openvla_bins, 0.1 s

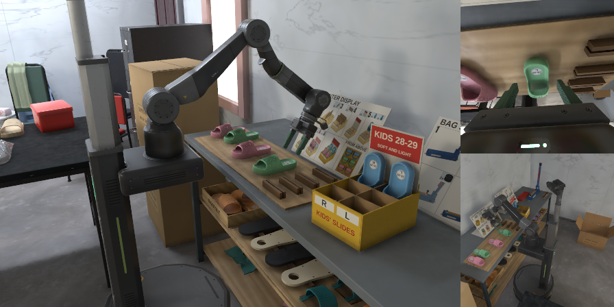R 248 -19 1560, -47 88 7, 43 30 -85, 81. Base. Camera 621, -4 -94 -35

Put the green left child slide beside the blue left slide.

122 137 128 128 128 128 188 128 128 128
